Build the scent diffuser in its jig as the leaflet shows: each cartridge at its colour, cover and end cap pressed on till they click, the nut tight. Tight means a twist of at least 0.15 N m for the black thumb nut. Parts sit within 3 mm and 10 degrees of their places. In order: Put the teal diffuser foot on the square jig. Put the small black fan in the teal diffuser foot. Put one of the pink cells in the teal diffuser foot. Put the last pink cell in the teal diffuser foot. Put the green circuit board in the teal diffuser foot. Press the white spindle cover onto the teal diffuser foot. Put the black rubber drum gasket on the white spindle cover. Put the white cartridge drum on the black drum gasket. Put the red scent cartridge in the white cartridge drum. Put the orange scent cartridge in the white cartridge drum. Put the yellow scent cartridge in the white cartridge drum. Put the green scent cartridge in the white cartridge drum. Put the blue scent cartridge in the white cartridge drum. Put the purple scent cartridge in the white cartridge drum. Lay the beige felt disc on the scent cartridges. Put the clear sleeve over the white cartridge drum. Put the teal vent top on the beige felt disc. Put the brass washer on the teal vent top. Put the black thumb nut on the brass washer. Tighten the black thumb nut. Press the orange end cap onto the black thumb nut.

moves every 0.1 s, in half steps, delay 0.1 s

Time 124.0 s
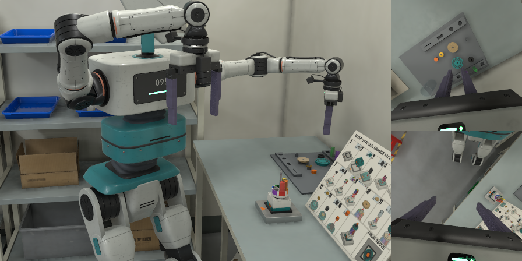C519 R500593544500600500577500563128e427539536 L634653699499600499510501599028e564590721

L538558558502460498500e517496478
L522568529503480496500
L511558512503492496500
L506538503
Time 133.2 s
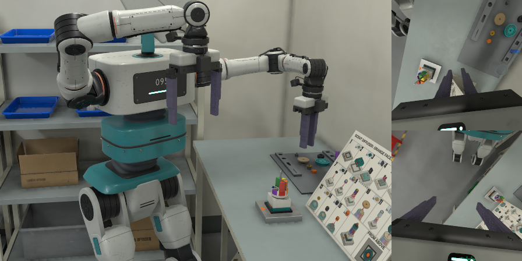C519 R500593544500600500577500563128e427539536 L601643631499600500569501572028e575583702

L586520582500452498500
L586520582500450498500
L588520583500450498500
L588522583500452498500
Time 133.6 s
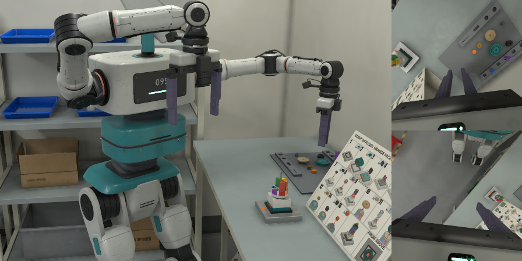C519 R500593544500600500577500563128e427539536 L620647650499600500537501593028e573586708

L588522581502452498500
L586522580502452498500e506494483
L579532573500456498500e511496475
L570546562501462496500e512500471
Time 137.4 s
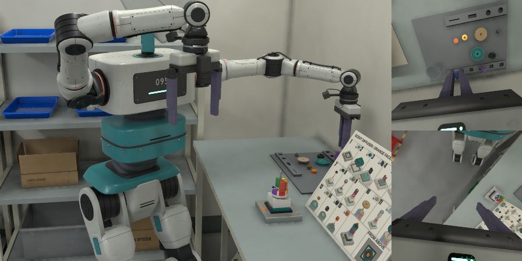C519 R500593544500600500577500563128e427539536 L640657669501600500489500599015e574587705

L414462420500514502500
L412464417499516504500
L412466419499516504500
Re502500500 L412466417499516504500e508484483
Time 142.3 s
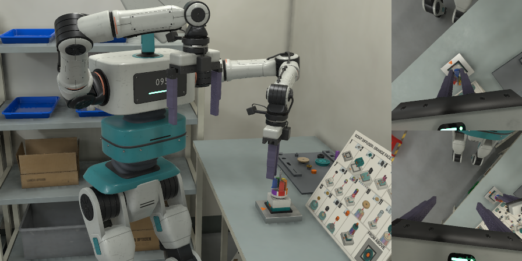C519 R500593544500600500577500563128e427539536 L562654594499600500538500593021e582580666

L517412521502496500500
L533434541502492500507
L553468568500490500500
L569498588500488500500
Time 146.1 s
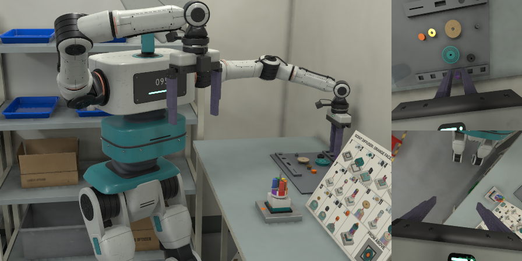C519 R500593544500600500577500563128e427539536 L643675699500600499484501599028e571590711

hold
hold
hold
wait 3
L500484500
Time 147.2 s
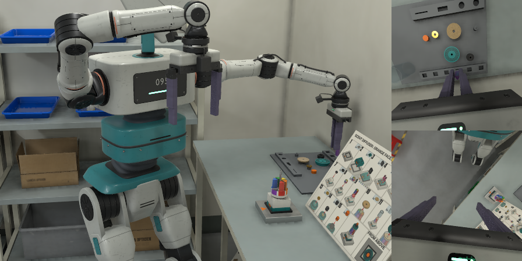C519 R500593544500600500577500563128e427539536 L643667698501600499484501599015e569589714

L444440426502490502500
L432456408500488502500
L427464401498486502500
L425468401500486502500
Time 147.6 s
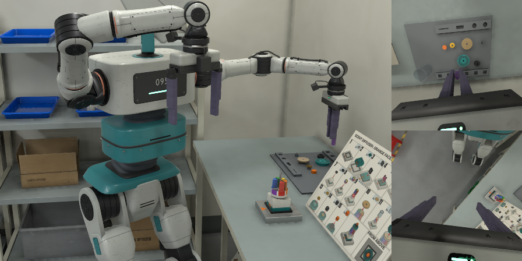C519 R500593544500600500577500563128e427539536 L632653683501600500478500598015e565588719

L425470399499488504500
L425470397497488504500
L425470397500488502500
L423470399500488502500
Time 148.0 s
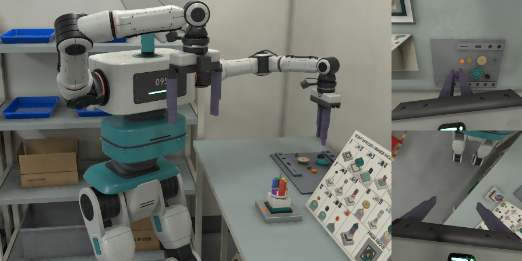C519 R500593544500600500577500563128e427539536 L617645661501600500468500595015e567587717

L423470399499488504500
Re500500500 L425470399497488504500e532486444
L427470399500488502500e531480438
L427468401500486500500
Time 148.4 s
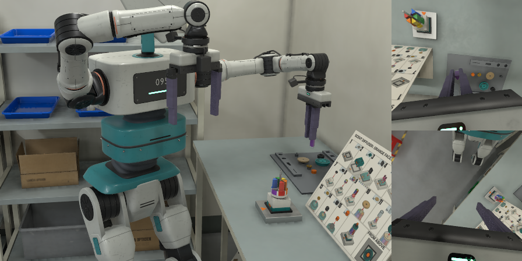C519 R500593544500600500577500563128e427539536 L600639639500600500459500591015e573586707

L427470401500486502500
L427470401498488502500
L427470401498488502500
L427468401498488500500e512470401
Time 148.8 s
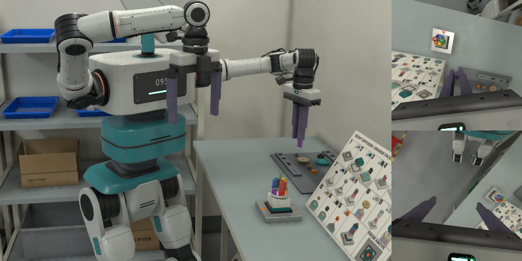C519 R500593544500600500577500563128e427539536 L582631614500600501449500586015e581580684

L429470403500488500500e504468398
L434482410500488502500e497476405
L442500419498490502500
L461530444498492500500
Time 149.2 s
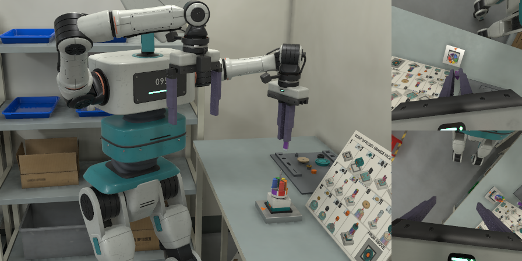C519 R500594544500600500577500563128e427539536 L567626593500600501442499581015e581575662

L478556469
L491554489
L498538498
L500518500
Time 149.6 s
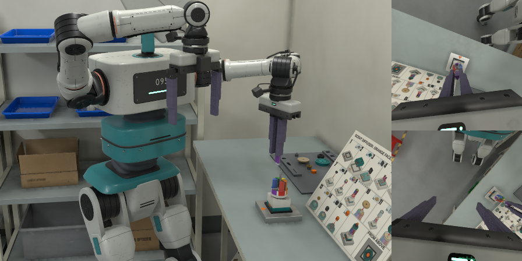C519 R500594544500600500577500563128e427539536 L563635586500600501439499580015e581578658

hold
hold
hold
hold
L500514500
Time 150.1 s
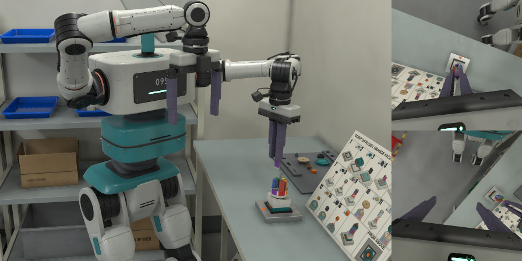C519 R500593544500600500577500563128e427539536 L563637586500600500440500580015e581579659

L500530500
L500546502
L502556502
L500560500
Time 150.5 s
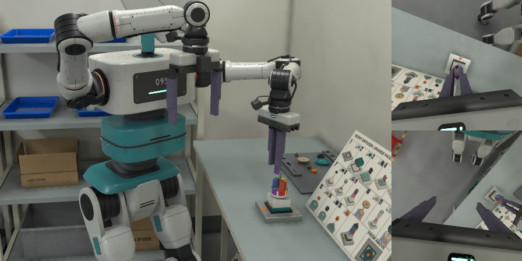C519 R500593544500600500577500563128e427539536 L563646587500600501440500580015e581583659

L500556500e501516504
L500546500
L500534500
L500528500
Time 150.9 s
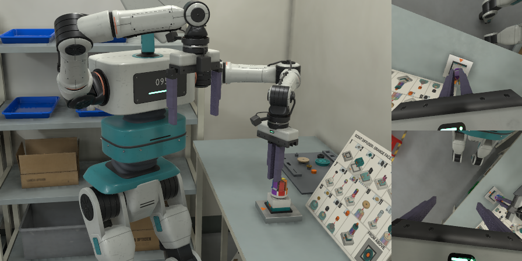C519 R500593544500600500577500563128e427539536 L563656587500600501440500580015e582586659

L500522500
L500512500
L500504500
hold
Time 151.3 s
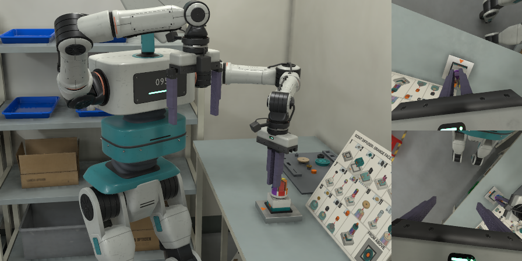C519 R500593544500600500577500563128e427539536 L563660587500600500440500580015e582588659

hold
L500500500500500502510
L500500500500500502506
L500500500500500500500
hold
L500500500
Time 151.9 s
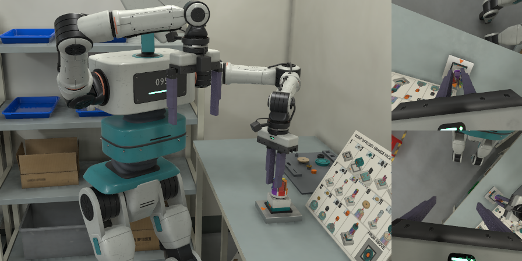C519 R500593544500600500577500563128e427539536 L563660587500600500440500580025e582588659

hold
hold
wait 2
L500484500
L500462500
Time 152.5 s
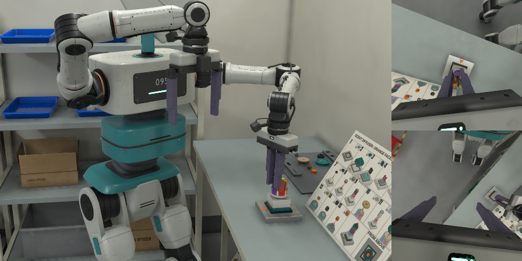C519 R500593544500600500577500563128e427539536 L563660587500600500440499580021e582588659

L500428500
L501406506
L511414526500498500500
L523440550500498500539
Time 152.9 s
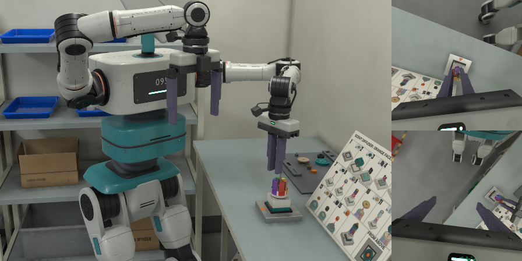C519 R500593544500600500577500563128e427539536 L563643588500600500439500580021e582582662

L538478578500496500500e503490579
L547508601502496500500
L549524612502496502500
L551530614502494500500
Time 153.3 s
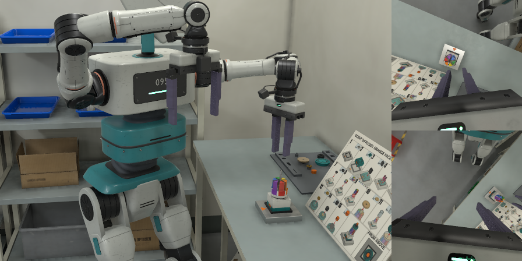C519 R500594544500600500577500563128e427539536 L571639603500600500437500578046e582581677

L553530614500494500500
L553530614502494500500
L551530614502494500500
L551530614
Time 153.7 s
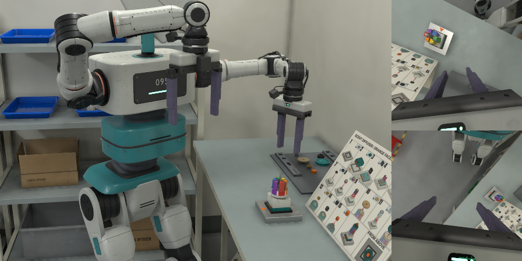C519 R500593544500600500577500563128e427539536 L583646632500600500434500575060e572587709

L553528614502496498500
L553528614502494498500
L551530614500494500500e443508565
Re502504500 L553530614500494500500e446510553
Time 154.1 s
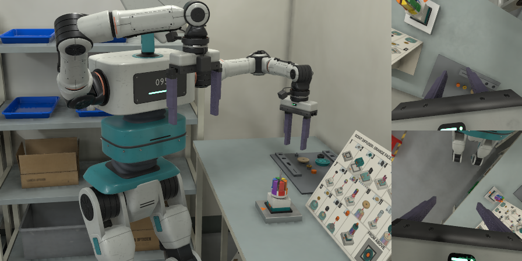C519 R500593544500600500578500563128e427539536 L594653658500600500431500572060e558588727

L553530614502494498500e450506542
L551530612502494498500e459502533
L548540606
L543550595500496500500
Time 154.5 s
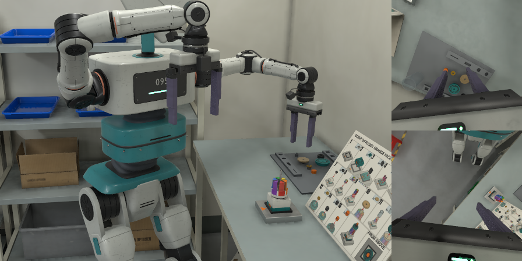C519 R500593544500600500577500563128e427539536 L604659680500600500428500570060e551589733

L531564565
L517572535500498498500
L507558511
L502538502
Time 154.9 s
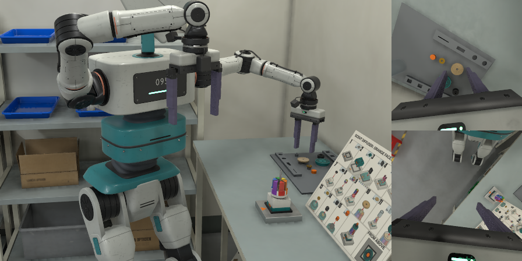C519 R500593544500600500577500563128e427539536 L611674696499600499427500568060e549589734

L500518498
hold
hold
hold
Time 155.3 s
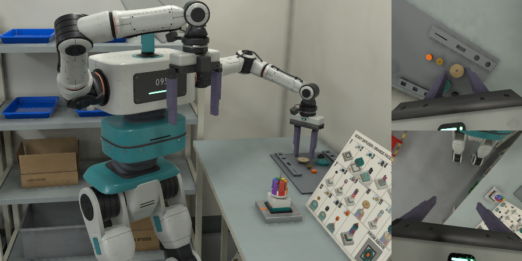C519 R500593544500600500577500563128e427539536 L611678695500600499427500568060e550589734

L500500500
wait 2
L500508500
L500518502502500500500
L500520502
L502518500
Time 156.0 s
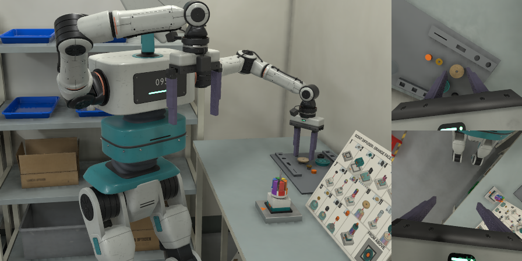C519 R500593544500600500577500563128e427539536 L611680696500600500427500568060e551589733

hold
L500502498
Le496506501
L500500500500500500476
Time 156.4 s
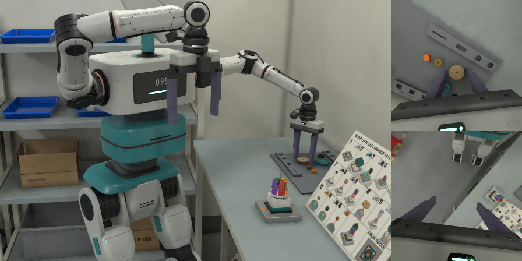C519 R500593544500600500577500563128e427539536 L611682696500600500427500568060e551589733

hold
hold
hold
hold
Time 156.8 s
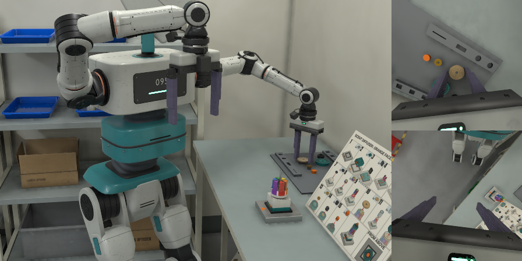C519 R500593544500600500577500563128e427539536 L611682696500600500427500568047e551590733

hold
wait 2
L500484500
L498462498
L492436485500498500500
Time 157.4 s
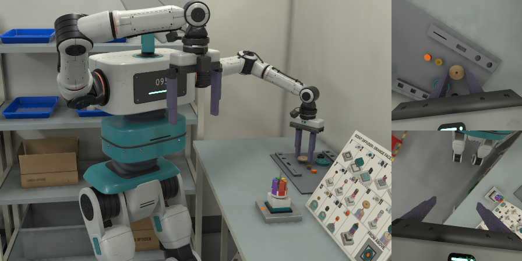C519 R500593544500600500577500563128e427539536 L611679696500600500427500568046e551589733

L485418466
L473424434500496500500
L460442406500494502500e520504485
L454454391500494502500e534508472
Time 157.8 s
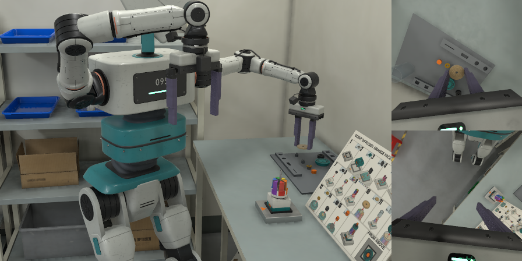C519 R500594544500600500578500563128e427539536 L606662682501600500425500566046e551589733

L453460387500494502500
L451464386500494502500
L451464388500494502500
L453464389500494500500
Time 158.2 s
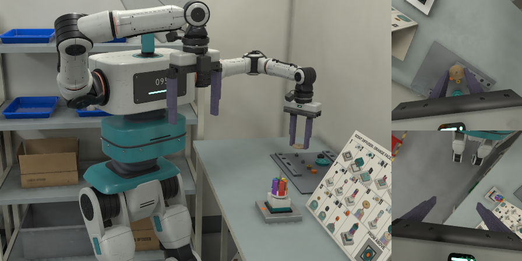C519 R500593544500600500577500563128e427539536 L597654660500600501422500563046e558589726

L453464387498494500500
L453462387498494502500
L453462389498494502500
L453464389498492500500
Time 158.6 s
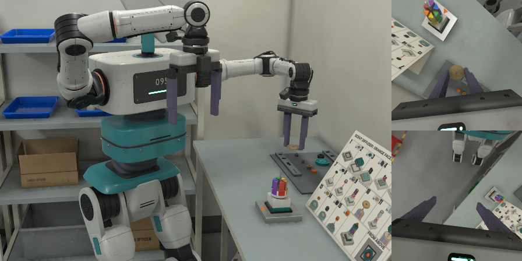C519 R500593544500600500577500563128e427539536 L585645631500600500419500558046e574586705

L453462389500492500500e539478394
L453462387500494500500e530468385
L455466389498494500500
L458478397498494500500
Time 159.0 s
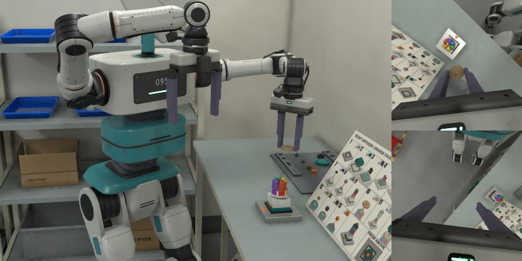C519 R500594544500600500577500563128e427539536 L576638609501600501416500554046e581582686

L462494410498496502500
L473526436498496500500
L485554464498498500500
L496554487
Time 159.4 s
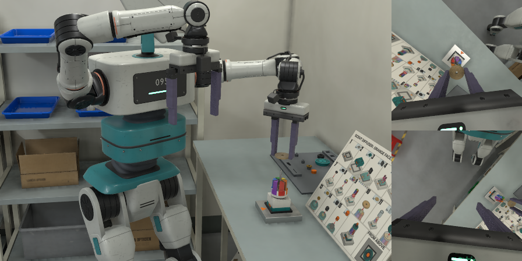C519 R500593544500600500577500563128e427539536 L569642592500600501414500551046e582581665

L500538498
L500518500
hold
hold
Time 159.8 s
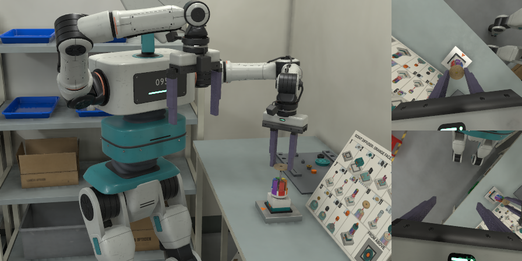C519 R500593544500600500577500563128e427539536 L569647591500600500414500551046e582584665

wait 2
L500506500
L500514500
L500518500
L500516502
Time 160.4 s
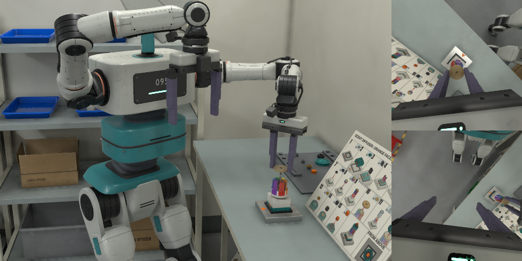C519 R500593544500600500577500563128e427539536 L569648591500600500414500551046e582584665

hold
hold
hold
L500516498
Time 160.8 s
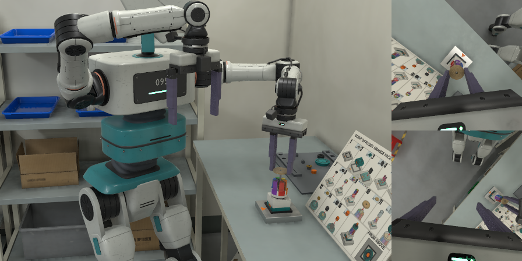C519 R500593544500600500577500563128e427539536 L569650591500600500414500551046e582585665

L500530498e500502500
L500532500e500508498
L500524500e500508500
L500514502
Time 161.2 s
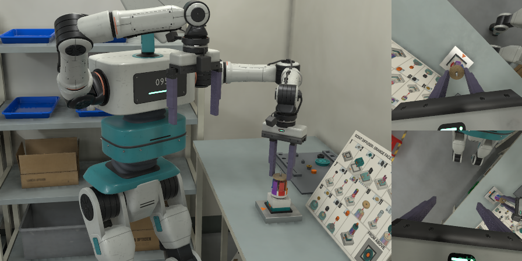C519 R500593544500600500577500563128e427539536 L569656591500600500414500551046e582586665

L500504500
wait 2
L500502500500500500510
L500502500500500500507
hold
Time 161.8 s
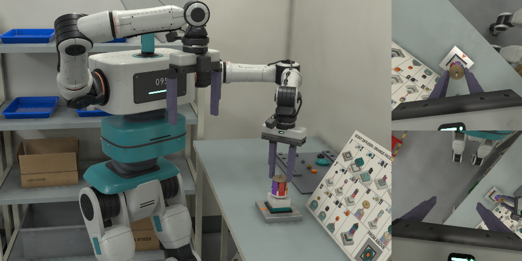C519 R500593544500600500577500563128e427539536 L569657591500600500414500551046e582587665

hold
hold
hold
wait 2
L502482500
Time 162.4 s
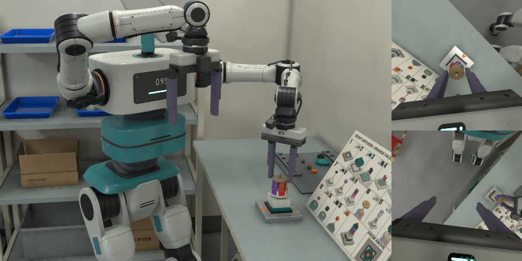C519 R500593544500600500577500563128e427539536 L569657591500600500414500551053e582587665

L502460500
L504430503
L509412509500500500517
L529424526
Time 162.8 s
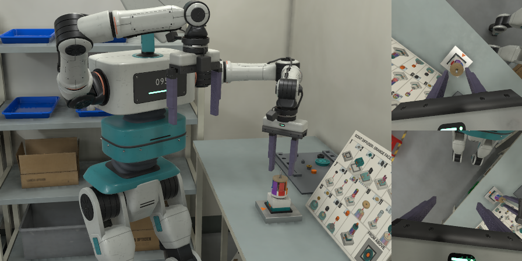C519 R500593544500600500577500563128e427539536 L569648591500600500414500551053e582584666

L552452548
L576486567
L590510579
L597520584e491508578
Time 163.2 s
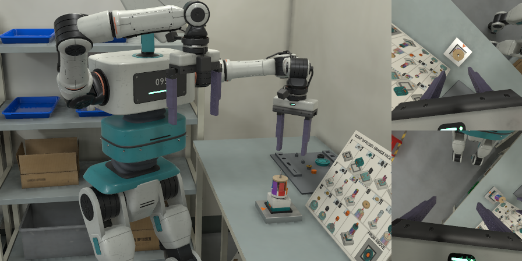C519 R500593544500600500577500563128e427539536 L583637604500600500414500552070e582582680

L598520582
L600520578
L603520575
L603520573
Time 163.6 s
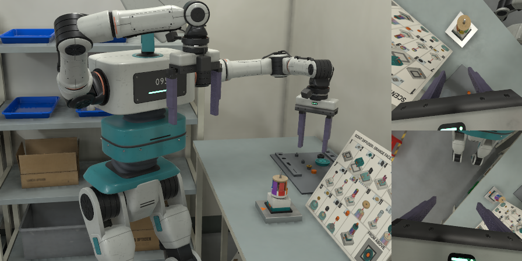C519 R500593544500600500577500563128e427539536 L604642622499600500414500552070e579584693

L605520571
L606520567
L608520565
L603530561e506500475
